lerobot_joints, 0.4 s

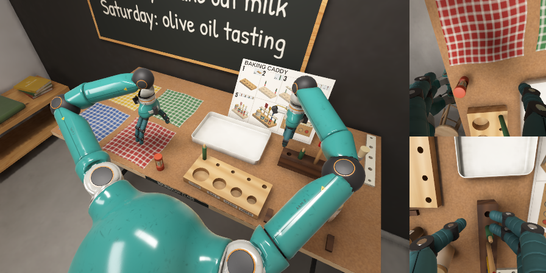R joints 144 60 -92 70 113 -99 37, 609 -189 163, 0 0 -100, 100 6 0, 36, tips 0 -27 145, 12 26 146, -12 26 147. L joints 129 99 -64 122 -61 105 48, 398 291 155, -1 0 -100, 99 -17 -1, 126, tips 0 75 145, 12 -74 147, -12 -74 147. Torso joints 298. Base. Camera -102 -241 828, 61 35 -71, 50 -86 0
{"right_j1.pos": 144.4, "right_j2.pos": 59.7, "right_j3.pos": -92.5, "right_j4.pos": 69.6, "right_j5.pos": 113.0, "right_j6.pos": -98.7, "right_j7.pos": 37.2, "right_grip.pos": 28, "right_thumb_x.pos": 0.0, "right_thumb_y.pos": -26.9, "right_thumb_z.pos": 145.0, "right_index_x.pos": 11.5, "right_index_y.pos": 26.4, "right_index_z.pos": 146.3, "right_middle_x.pos": -11.5, "right_middle_y.pos": 25.7, "right_middle_z.pos": 146.7, "left_j1.pos": 128.8, "left_j2.pos": 98.5, "left_j3.pos": -64.0, "left_j4.pos": 121.5, "left_j5.pos": -61.1, "left_j6.pos": 105.1, "left_j7.pos": 47.8, "left_grip.pos": 100, "left_thumb_x.pos": 0.0, "left_thumb_y.pos": 75.1, "left_thumb_z.pos": 145.4, "left_index_x.pos": 11.5, "left_index_y.pos": -74.0, "left_index_z.pos": 146.6, "left_middle_x.pos": -11.5, "left_middle_y.pos": -74.0, "left_middle_z.pos": 146.6, "t1.pos": 298.0, "forward.pos": 0.0, "left.pos": 0.0, "turn_left.pos": 0.0}

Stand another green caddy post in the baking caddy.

{"right_j1.pos": 142.8, "right_j2.pos": 61.5, "right_j3.pos": -93.1, "right_j4.pos": 63.6, "right_j5.pos": 111.1, "right_j6.pos": -99.6, "right_j7.pos": 29.1, "right_grip.pos": 28, "right_thumb_x.pos": 0.0, "right_thumb_y.pos": -26.5, "right_thumb_z.pos": 145.0, "right_index_x.pos": 11.5, "right_index_y.pos": 26.4, "right_index_z.pos": 146.4, "right_middle_x.pos": -11.5, "right_middle_y.pos": 25.0, "right_middle_z.pos": 146.3, "left_j1.pos": 128.8, "left_j2.pos": 98.5, "left_j3.pos": -63.9, "left_j4.pos": 121.5, "left_j5.pos": -61.1, "left_j6.pos": 105.2, "left_j7.pos": 47.8, "left_grip.pos": 100, "left_thumb_x.pos": 0.0, "left_thumb_y.pos": 75.1, "left_thumb_z.pos": 145.4, "left_index_x.pos": 11.5, "left_index_y.pos": -74.0, "left_index_z.pos": 146.6, "left_middle_x.pos": -11.5, "left_middle_y.pos": -74.0, "left_middle_z.pos": 146.6, "t1.pos": 297.5, "forward.pos": 0.0, "left.pos": 0.0, "turn_left.pos": 0.0}
